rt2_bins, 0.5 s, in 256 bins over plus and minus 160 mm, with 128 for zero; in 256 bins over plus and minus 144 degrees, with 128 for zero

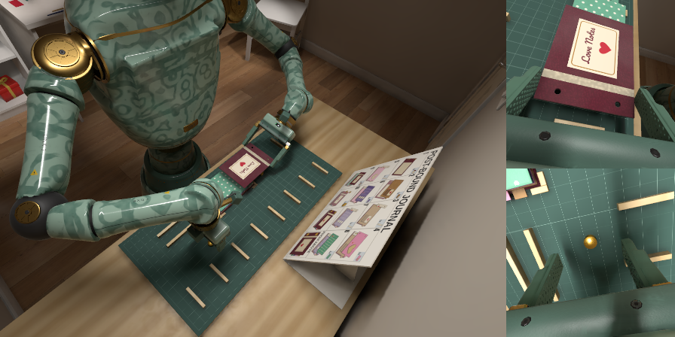R 459 -207 65, 0 7 -100, 100 1 1, 70. L 363 104 64, -3 -82 -57, -100 -1 6, 109. Base. Camera 693 -396 780, -34 49 -80, 74 66 9

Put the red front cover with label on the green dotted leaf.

0 128 128 127 127 128 128 139 127 54 123 128 128 128 19 128 128 128
